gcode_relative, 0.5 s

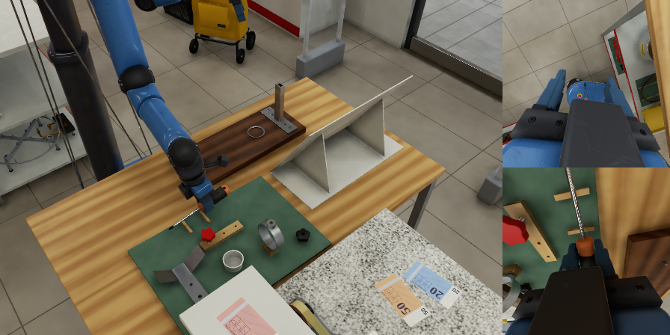R 292 -630 62, 16 9 -98, -49 87 0, 29. L 493 166 205, 27 -1 -96, -4 -100 0, 65. Base. Camera 316 -1479 1073, 9 69 -72, 99 -14 -1

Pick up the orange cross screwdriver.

T1 G91 G1 X79.4 Y88.9 Z62.5 A8.7 B-17.2 C10.4 S0.0
T2 G91 G1 X22.9 Y-128.5 Z55.4 A-13.5 B2.3 C18.5 S62.0
